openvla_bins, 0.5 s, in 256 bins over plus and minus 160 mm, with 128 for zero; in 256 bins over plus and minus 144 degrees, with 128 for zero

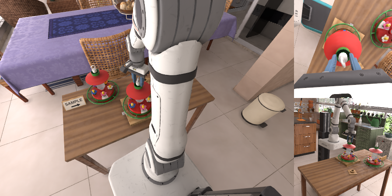R -48 -87 693, -1 61 79, -84 -43 32, 38. Base. Head -31 52. Camera 740, 0 -62 -79

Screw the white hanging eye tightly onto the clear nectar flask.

128 128 128 128 130 130 44 128 128 128 128 128
